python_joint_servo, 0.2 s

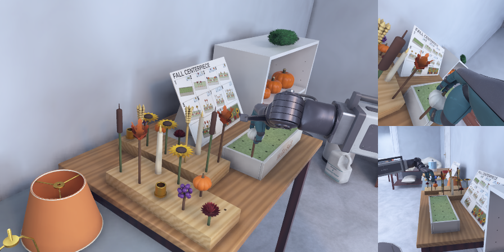R joints -1 96 10 -58 -86 82, 582 -162 182, 7 -37 -93, 15 -92 37, 40, tips 15 17 122, 24 72 123, 6 72 123, -8 30 71, -17 31 63. Torso joints 539. Base. Camera 647 707 579, 14 -89 -42, -98 -20 9
arm.servo_j([-0.020, 1.667, 0.010, -1.013, -1.496, 1.423])
arm.gripper.move(0.040)
arm.move_thumb(0.015, 0.017, 0.122)
arm.move_index(0.024, 0.072, 0.123)
arm.move_middle(0.006, 0.072, 0.123)
arm.move_ring(-0.008, 0.030, 0.071)
arm.move_little(-0.017, 0.031, 0.063)
torso.move(0.539)
base.move(0.000, 0.000, 0.000)

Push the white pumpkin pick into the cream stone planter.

arm.servo_j([0.078, 1.674, 0.016, -1.027, -1.534, 1.437])
arm.gripper.move(0.026)
arm.move_thumb(0.015, 0.023, 0.121)
arm.move_index(0.024, 0.070, 0.123)
arm.move_middle(0.006, 0.069, 0.122)
arm.move_ring(-0.008, 0.029, 0.070)
arm.move_little(-0.016, 0.031, 0.064)
